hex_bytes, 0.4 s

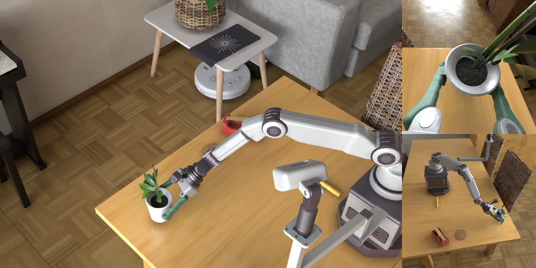R -114 1300 949, -72 59 -36, -44 0 90, 77. Camera 1375, 0 72 69, 100 -1 0

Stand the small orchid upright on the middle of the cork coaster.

7D5AB946A7517E68855C2
